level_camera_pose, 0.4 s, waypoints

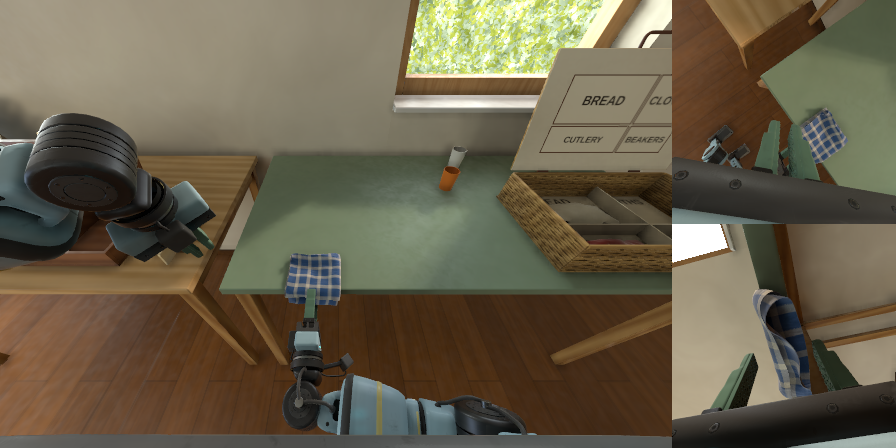R -60 541 268, 0 0 100, 1 100 0, 64. L -242 312 258, 0 96 29, 73 -20 66, 12. Base. Head 0 45. Camera 530, 0 70 71, 100 0 0
R485635317500500600501600500064 L439578315500596529573480566012 B500500500 E500500

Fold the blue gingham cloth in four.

R485635320500500600501600500064 L439578314 E501500
